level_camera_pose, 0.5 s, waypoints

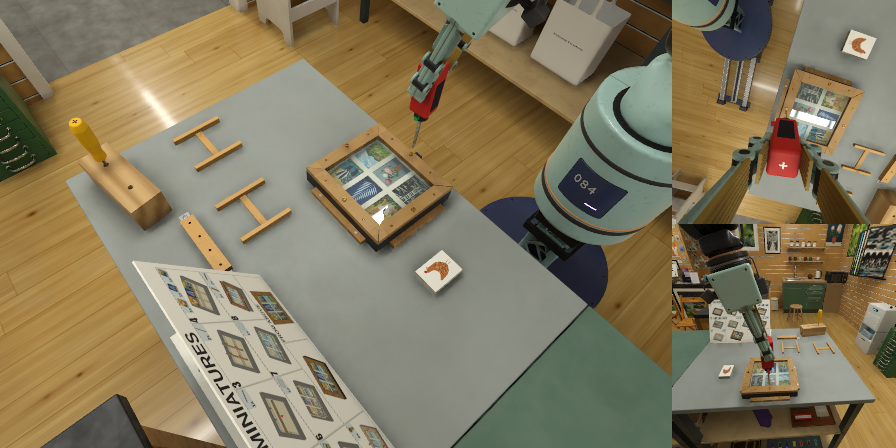R 171 513 600, -20 96 18, -66 0 -75, 41. Base. Camera 1583, 1 86 51, 100 -1 0
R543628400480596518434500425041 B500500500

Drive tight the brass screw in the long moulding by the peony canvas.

R542633400480596518434500425031
